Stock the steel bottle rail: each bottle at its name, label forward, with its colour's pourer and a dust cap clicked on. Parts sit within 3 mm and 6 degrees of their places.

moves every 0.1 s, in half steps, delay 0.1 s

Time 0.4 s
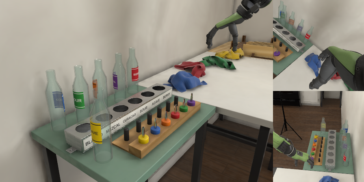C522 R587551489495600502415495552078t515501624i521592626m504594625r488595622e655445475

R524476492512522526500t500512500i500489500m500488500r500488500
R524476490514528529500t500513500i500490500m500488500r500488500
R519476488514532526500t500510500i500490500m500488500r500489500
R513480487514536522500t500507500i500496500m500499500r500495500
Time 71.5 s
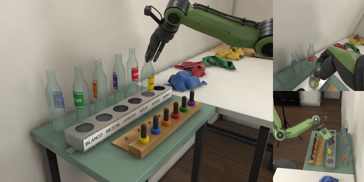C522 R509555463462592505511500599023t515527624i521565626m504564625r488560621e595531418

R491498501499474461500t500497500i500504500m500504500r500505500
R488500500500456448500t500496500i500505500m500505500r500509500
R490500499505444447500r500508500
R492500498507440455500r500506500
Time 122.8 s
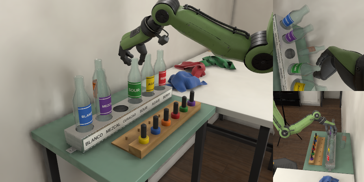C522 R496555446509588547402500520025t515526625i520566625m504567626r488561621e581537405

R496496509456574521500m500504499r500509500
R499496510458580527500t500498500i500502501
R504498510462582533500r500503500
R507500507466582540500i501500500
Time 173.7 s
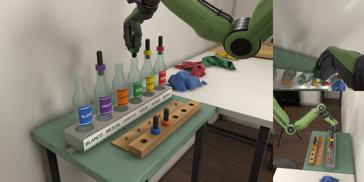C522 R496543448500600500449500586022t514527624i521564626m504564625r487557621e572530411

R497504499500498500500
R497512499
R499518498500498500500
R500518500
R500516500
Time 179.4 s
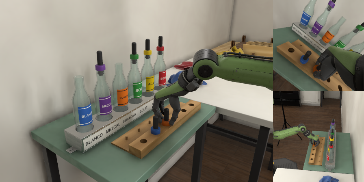C522 R521593413501600500417500556022t515527624i522564626m504564625r487558622e614546385

R497442502500506500500
R490416504500510500500
R474392512500512500500
R458380519500514500500
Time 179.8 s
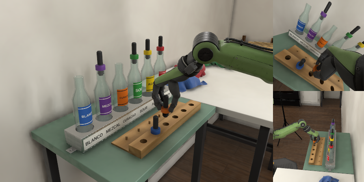C522 R519577415500600500421500561022t515527624i522564626m504564625r487558622e609546389

R442376527500514500500
R435380532500514500500
R433386533500510500500
R432392535500508500500
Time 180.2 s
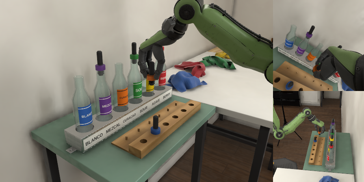C522 R506551421500600500427500568022t515527624i522564626m504564625r487558622e586542396

R426420537
R420450541500498500500
R421478540502496499500
R434498534500496500500
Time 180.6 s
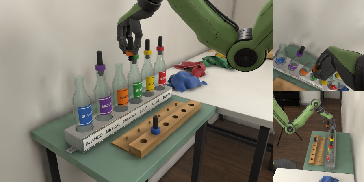C522 R489539429500600500427501568022t515527624i522564626m504564625r487558622e566533401

R459514521501496502500
R480522510
R495516503
hold
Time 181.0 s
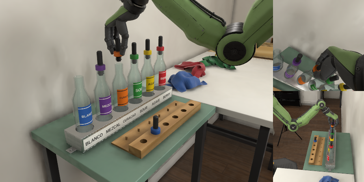C522 R483542432500600500426500567022t515527624i522564626m504564625r487558622e563532401

hold
hold
hold
R502510499
R502520499
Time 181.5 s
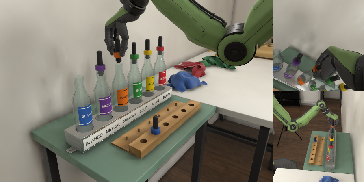C522 R483543432500600500426500567022t515527624i522564626m504564625r487558622e564532401

R500522500
R500518500500498500500
R500514500
R500512500
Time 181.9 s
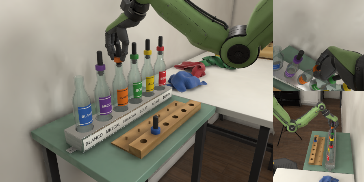C522 R483547432500600500425500566022t515527624i522564626m504564625r487558622e565533400

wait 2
R500500500
hold
Rt502509498i499494498m500497499
Rt501503499i500498499m500499499
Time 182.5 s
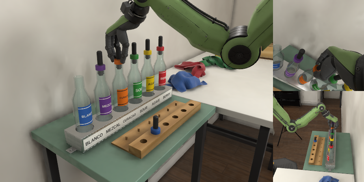C522 R483548432500600500425500566022t515527624i522564626m504564625r487558622e566533400

R500498500t500499500i500501500m500501500r500501500
R500496500t499498500i500502500m500502500r500503500
R500492500t500497500i500503500m500504500r500504500
R500482500t500496500i500504500m500505500r500505500
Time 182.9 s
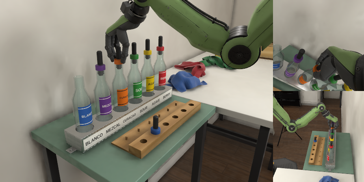C522 R483548432500600500425500566026t515525624i521566626m504566625r487560622e565533400

R500468500499502498500t500489500i500512500m500512500r500513500
R500446500t500483500i500519500m500516500r500519501
R501428497500502500500t500487500m500514500
R510432489m500508500r500513500
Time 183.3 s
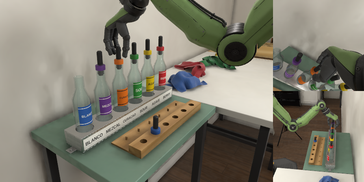C522 R483539432500600500426500567055t515511624i522582626m504581626r487577622e561530402

R522452479r500508499
R544484461500496500500
R564512441500492500500
R577542423499488498500
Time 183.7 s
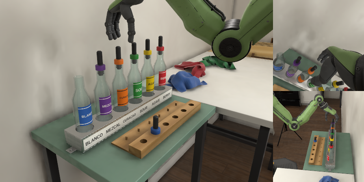C522 R490531426500600501425499566064t515507624i522587626m504586625r487587622e565533400

R580566417499484498500
R568594424499480498500
R550614437500478500500
R538624448500478500500
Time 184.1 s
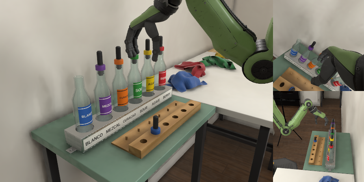C522 R506547410500600500417500556064t515507624i522587626m504586625r487587622e586545388

R531624455500480500500
R520608468500486500500
R512590481500490500500
R504564491
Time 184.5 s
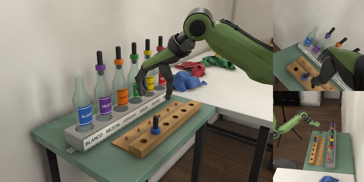C522 R511571402500600500411500545064t515507624i522587626m504586625r487587622e602548378

R501544497
R499522498500500500500
hold
R499498498500500500500
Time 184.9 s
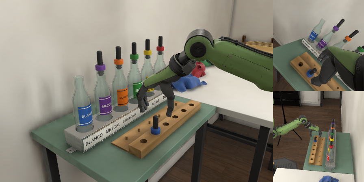C522 R512579402500600500410500543064t515507624i522587626m504586625r487587622e604548377

R500498500
hold
hold
R500516500t500509500i499492500m500491500r500491500
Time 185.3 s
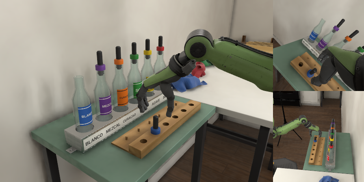C522 R512579402500600500410500543064t515507624i522587626m504586625r487587622e604548377

R500534500500498500500t500513500i499489500m500488500r500488500
R501550497t500512500i500489500m500488500r500488500
R501554497500498500500t500510500i500488500m500487500r500488500
R502552499500498500500t500509500i500487500m500488500r500488500
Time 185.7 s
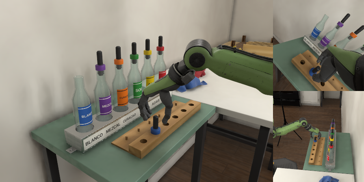C522 R512588401500600500409500542036t515521624i521573626m504571626r487572622e605548375

R500542500t500509500i500493500m500494500r500495500
R500524500t500503500i500494500m500496500r500495500
Rt500499500i500498500r500495500
Rt500504499i500495499m500497499r500492500
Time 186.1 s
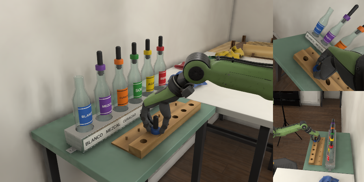C522 R512594401500600500409500541024t515525625i521565626m504564626r487563622e606548375

Rt501511497i500494498m500496498
Rt501513496i500492497
hold
Rt500511497i499493498m501495498r500499500
Rt500508499i499494499m501495499
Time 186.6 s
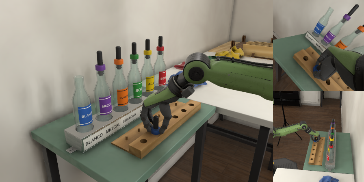C522 R512594401500600500409500541022t515527624i521564626m504564626r487557622e606548375

hold
Rt500509498
R500498500t500511497i500493498
R500490500t501513497i500492498m500495498
R500474500
R497450499m500494498
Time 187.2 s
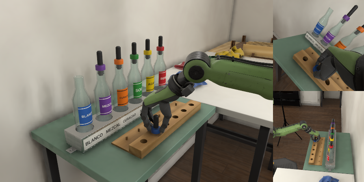C522 R512592402500600500409500542022t516527624i522564626m504564626r487557622e606548375

R491426501500502500500
R471406499500500500500t500510497i499493498m501495498
R451396498500498500500t500508498i499495498m501496498
R430396497500494500500
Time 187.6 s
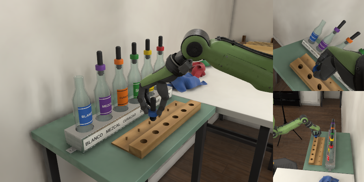C522 R506573401500600500409500542022t515526624i521563626m504563626r487557622e597548377

R416402498499490498500t500510498m500496499
R412404499499490498500i500494499
R412404499500488500500
R411408497500488500500
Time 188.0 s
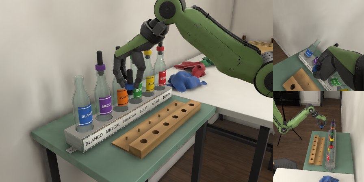C522 R488552401500600500406500535022t515527624i522564626m504564626r487557622e571542379

R409418498500488500500i499494498
R405440499501488502500
R402466498501488502500
R413488498500490500500t501509498
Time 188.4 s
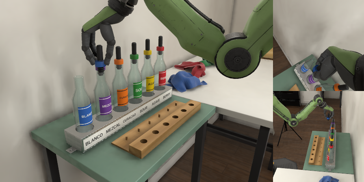C522 R468539401501600500403501526022t515526624i521563626m504563626r487557622e551531380

R432502498500494500500t501511497
R461516498t501513497i500493498m500495498
R483522499499498503500
R497516499t501511497
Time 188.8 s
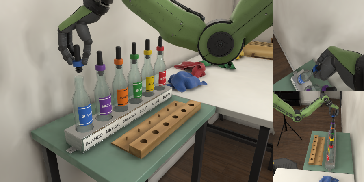C522 R458542400501600500403501523022t516527624i521563626m504563626r487557622e545526380

R500506500501500502500t500509498i499494498m501496498
hold
hold
hold
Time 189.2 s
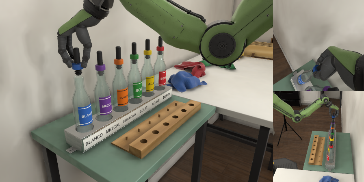C522 R458542400500600500403500523022t516526624i521563625m504563625r487557622e545526380

R500510500
R500520500
R500522500
R498516501
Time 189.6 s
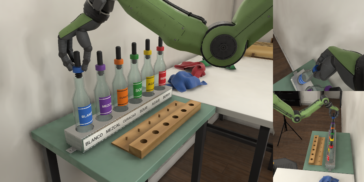C522 R458546400500600500403500523022t516526624i521563625m504563625r487557622e546527380

R500514500
R500512500
R499508498
hold
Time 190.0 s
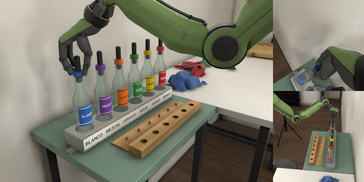C522 R458548400500600500403500523022t516526624i521563625m504563625r487557622e547528380

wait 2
R500498500t500505499i500497499m500498499
Rt500501500i500499500m500499500
R500496500t500498500i500501500m500501500r500502500
R500494500t500497500i500503500m500503500r500503500
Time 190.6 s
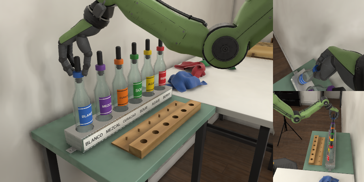C522 R458548400500600500403500523025t516525625i521564626m504564626r487557622e547528380

R500484500t500497500i500504500m500504500r500505500
R500470500t500496500i500506500m500507500r500509500
R500450500t500499500m500505500r500512500
R500436500
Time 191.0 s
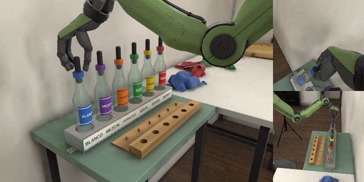C522 R458542400500600500403500523034t515521625i521570625m504571626r487567622e545526380

R500444500
R499460498
R501480497
hold
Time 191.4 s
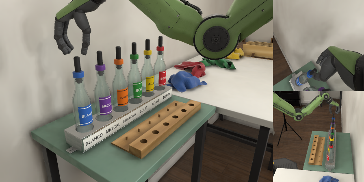C522 R458533400500600500403500523034t515522625i521571625m504571626r487572622e542523381

R500500500
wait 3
Rt504502500i500505500m500501500
Rt528516497i501523500m500512503r500505501
Rt547536485i503545492m500542501r499525501
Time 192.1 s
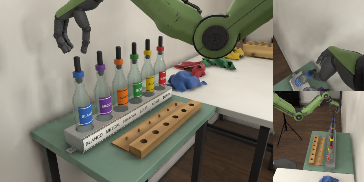C522 R458533400500600500403500523035t519523625i521575626m504572626r487572622e542523381

Rt545554468i505560475m500562490r497546495
Rt518560457i504542477m500557480r496557481
Rt491549462i502521484m501538477r497540480
Rt488526479i501508492r499520486
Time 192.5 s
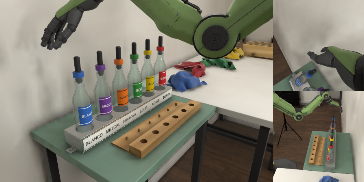C522 R458533400500600500403500523037t570586587i526636604m504640614r483629612e542523381

Rt494507495i499501500m500505494
Rt499493507i493479517m499478514r500493505
Rt494478514i490445528m499428518r502453518
Rt483465512i493422521m501402484r505412497
